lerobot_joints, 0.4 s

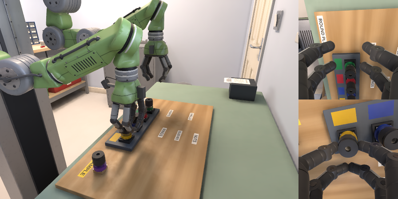R joints -16 -7 69 52 117 151 52, 502 -78 77, -1 0 -100, 15 99 0, 25, tips 18 -20 146, 18 21 147, -18 6 142, -18 -6 141. L joints 2 -20 96 41 70 -159 -117, 483 215 142, 0 0 -100, 100 -7 0, 41, tips 19 28 146, 18 -29 147, -18 -28 147, -18 28 147. Torso joints 718. Base. Camera 729 -501 374, -33 85 -40, 94 35 -2
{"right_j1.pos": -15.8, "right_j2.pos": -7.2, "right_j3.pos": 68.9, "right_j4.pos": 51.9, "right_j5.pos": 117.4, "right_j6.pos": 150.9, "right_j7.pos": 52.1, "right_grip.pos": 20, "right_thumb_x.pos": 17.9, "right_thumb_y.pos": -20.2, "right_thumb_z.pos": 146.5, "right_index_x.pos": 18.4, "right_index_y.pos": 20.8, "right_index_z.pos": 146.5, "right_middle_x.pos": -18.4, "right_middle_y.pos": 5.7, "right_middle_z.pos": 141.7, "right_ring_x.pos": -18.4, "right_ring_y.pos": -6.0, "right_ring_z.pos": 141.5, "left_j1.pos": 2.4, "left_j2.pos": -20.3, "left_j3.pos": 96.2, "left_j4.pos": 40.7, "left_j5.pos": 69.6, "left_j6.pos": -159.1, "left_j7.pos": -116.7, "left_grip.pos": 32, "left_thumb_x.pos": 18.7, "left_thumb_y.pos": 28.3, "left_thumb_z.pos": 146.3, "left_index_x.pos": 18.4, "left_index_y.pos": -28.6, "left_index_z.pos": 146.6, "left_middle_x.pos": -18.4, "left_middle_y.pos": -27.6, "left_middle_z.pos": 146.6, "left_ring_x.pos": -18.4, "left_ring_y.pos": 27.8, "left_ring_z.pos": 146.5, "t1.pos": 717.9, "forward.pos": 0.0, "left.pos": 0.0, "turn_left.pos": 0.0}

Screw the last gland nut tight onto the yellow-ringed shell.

{"right_j1.pos": -14.6, "right_j2.pos": -10.4, "right_j3.pos": 69.8, "right_j4.pos": 54.7, "right_j5.pos": 116.5, "right_j6.pos": 151.8, "right_j7.pos": 102.2, "right_grip.pos": 8, "right_thumb_x.pos": 18.0, "right_thumb_y.pos": -3.4, "right_thumb_z.pos": 140.3, "right_index_x.pos": 18.4, "right_index_y.pos": -3.5, "right_index_z.pos": 136.7, "right_middle_x.pos": -18.4, "right_middle_y.pos": -2.3, "right_middle_z.pos": 137.2, "right_ring_x.pos": -18.4, "right_ring_y.pos": 1.7, "right_ring_z.pos": 137.8, "left_j1.pos": 2.4, "left_j2.pos": -20.3, "left_j3.pos": 95.6, "left_j4.pos": 41.2, "left_j5.pos": 69.3, "left_j6.pos": -158.8, "left_j7.pos": -116.9, "left_grip.pos": 33, "left_thumb_x.pos": 19.1, "left_thumb_y.pos": 28.6, "left_thumb_z.pos": 146.6, "left_index_x.pos": 18.4, "left_index_y.pos": -29.0, "left_index_z.pos": 146.8, "left_middle_x.pos": -18.4, "left_middle_y.pos": -27.3, "left_middle_z.pos": 146.8, "left_ring_x.pos": -18.4, "left_ring_y.pos": 27.9, "left_ring_z.pos": 146.5, "t1.pos": 719.9, "forward.pos": 0.1, "left.pos": 0.1, "turn_left.pos": 0.0}
